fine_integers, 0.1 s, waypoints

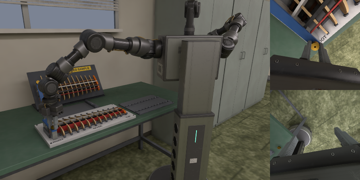R 492 -387 1029, 0 0 -100, 13 -99 0, 110. L -217 791 909, -1 0 -100, -46 -89 0, 22. Base. Camera -1174 512 1383, 95 -14 -29, -14 -99 0
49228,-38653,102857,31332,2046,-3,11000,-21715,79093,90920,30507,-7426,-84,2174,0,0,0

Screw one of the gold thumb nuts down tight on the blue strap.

49168,-38614,102901,31349,2056,63,11000,-21774,79256,90967,30540,-7294,-100,3074,-3,4,0
